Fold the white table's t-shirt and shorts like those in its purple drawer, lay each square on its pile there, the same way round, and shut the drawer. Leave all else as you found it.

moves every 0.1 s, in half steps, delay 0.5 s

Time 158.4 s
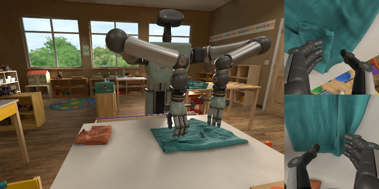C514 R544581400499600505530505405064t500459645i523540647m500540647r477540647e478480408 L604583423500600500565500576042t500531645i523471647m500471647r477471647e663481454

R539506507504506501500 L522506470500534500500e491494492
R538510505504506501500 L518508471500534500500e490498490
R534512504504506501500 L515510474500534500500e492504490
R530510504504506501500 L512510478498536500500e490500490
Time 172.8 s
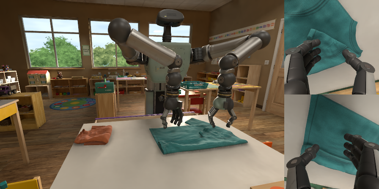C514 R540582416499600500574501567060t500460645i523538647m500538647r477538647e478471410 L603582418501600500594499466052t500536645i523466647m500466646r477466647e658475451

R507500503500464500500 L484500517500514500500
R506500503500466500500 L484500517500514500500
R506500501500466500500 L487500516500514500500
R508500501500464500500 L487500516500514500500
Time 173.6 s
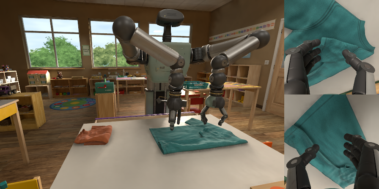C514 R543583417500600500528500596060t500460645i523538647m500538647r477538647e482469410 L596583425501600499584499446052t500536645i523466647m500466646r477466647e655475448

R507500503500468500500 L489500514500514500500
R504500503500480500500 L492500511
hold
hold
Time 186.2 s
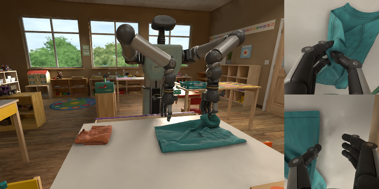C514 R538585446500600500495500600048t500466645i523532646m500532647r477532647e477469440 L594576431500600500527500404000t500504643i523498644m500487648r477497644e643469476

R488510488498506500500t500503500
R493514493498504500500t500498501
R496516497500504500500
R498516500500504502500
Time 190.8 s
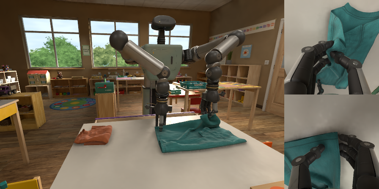C514 R529596434500600500512500599028t500478643i523524646m500524646r477524646e471477439 L594576431500600500527500404000t500504643i523498644m500487648r477497644e643469476

R499502496t500504500i500496500r500496500
R498502498t500504500i500496500m500496500r500496500
R499502496r500496500
R499502496t500504500i500497500m500496500r500496500
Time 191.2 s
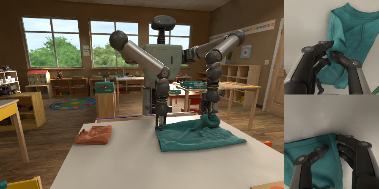C514 R529597433500600500512500599014t500486641i523518645m500517645r477518645e471477439 L594576431500600500527500404000t500504643i523498644m500487648r477497644e643469476

R499502496t500504499i500497499m500496499r500496499
R497502495t500504499i500497499m500496499r500496499
R497502493i500497499m500496499
R498502491t500503499i500497500r500497500
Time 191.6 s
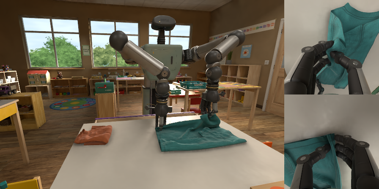C514 R529597432500600500512500599007t500490641i523514645m500515645r477515645e471477439 L594576431500600500527500404000t500504643i523498644m500487648r477497644e643469476

R497502493
R499502496
Rm500496500r500498500
Rt500503500i500499500m500495500
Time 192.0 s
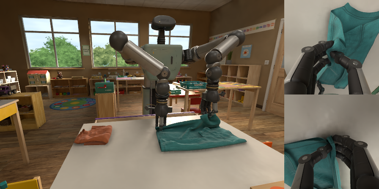C514 R528597431500600500512500599001t500493641i523511644m500512645r477510644e471477439 L594576431500600500527500404000t500504643i523498644m500487648r477497644e643469476

hold
Rt500504499i500499500
Ri500498500m500494499r500498500
Rt500505498
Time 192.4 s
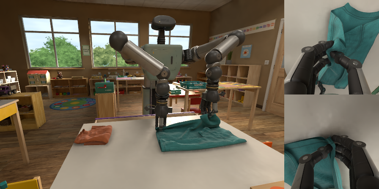C514 R528597429500600500512500599001t500493641i523509644m500512645r477508644e471478439 L594576431500600500527500404000t500504643i523498644m500487648r477497644e643469476

hold
R498502500 L500498500
R498496500500498500500i500499500m500493499r500499500e494508499 L501498496500502500500
R496492499500494500500t500505498e488510500 L500498492500504498500
R498488500498494498500i500499500m500493498r500498500e486508501 L500498492500506498500
R498486498498494500500t500506498i500498500e490504500 L500498492500506500500
R497484495500494500500m500493498e494496501 L501498492
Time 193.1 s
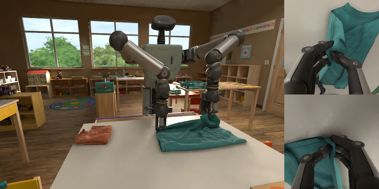C514 R528596429500600500512500599000t500494642i523507644m500512646r477506644e471477439 L594576431500600500527500404000t500504643i523498644m500487648r477497644e643469476

R497486495500494500500m500492498 L502500490500504500500
R497488493502494500500t500507497r500498499 L502502488500508500500
R498488491504494501500i500499500m500491497 L501502486502508500500
R496488489502492500500 L501504486504508501500
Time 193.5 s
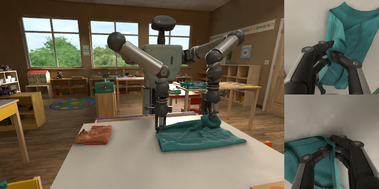C514 R528594428500600500508500600000t500494642i523506644m500512646r477505645e468479439 L594576429500600500523500403000t500504643i523498644m500487648r477497644e641469475

R496488489502492500500r500499500 L503506484502508500500
R496488489504494501500t500507497 L503506484502506500500
R496488487504492501500 L503506484502506500500
R497492485504492501500i500499500 L501508484504508503500
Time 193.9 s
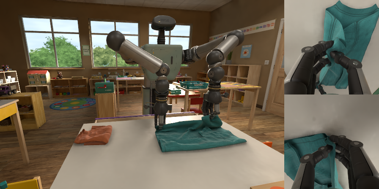C514 R527592427500600501503499600000t500494642i523505644m500512647r477504644e467477439 L595577426500600501519501402000t500504643i523498644m500487648r477497644e639470474

R497494485504492501500m500490497r500499500 L501510484504508503500
R499496486504492501500 L501510484504508501500
R499498486504492501500 L501510484504508501500
R496500487504494499500t500508497r500499500 L501512484504508501500
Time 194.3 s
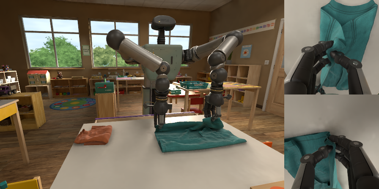C514 R526590424500600504497496600000t500494642i523504644m500512647r477504644e467475440 L595578422500600503513503401000t500504643i523498644m500487648r477497644e637471472

R496502487504494499500 L501512486504508501500
R498502487504494501500i500499499 L500512488504508501500
R500504490504494501500t500508496m500489496r500498499e509516496 L502512488504506503500
R500506490504494501500e507524495 L502514490504506503500e484528487
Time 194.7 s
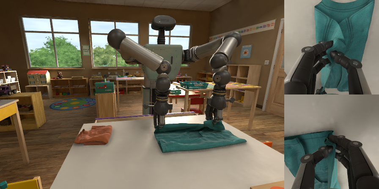C514 R526589420499600507491493599000t500494643i523503645m500512648r477503644e469475439 L596581418499600507506507400000t500504643i523498644m500487648r477497644e633473469

R500506492504494501500i500499500e509522496 L501514492504508501500e482530486
R499508494504494501500e513514496 L500514492504508501500
R499508496504494499500 L499514494504506503500
R499506496504496499500 L501512496502506502500
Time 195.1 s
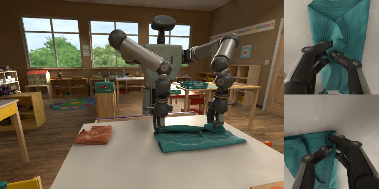C514 R525590417499599510487490599000t500495643i523503644m500512648r477503645e470477439 L596584415498599510501510401000t500504643i523498644m500487648r477497644e628476467

R498506498504496501500 L501512496502506500500e483524491
R498508498 L500512498502504500500e485528491
R498508498502498500500 L500514500502504500500e481524492
R498506500502496500500 L500512500502504500500e483518493
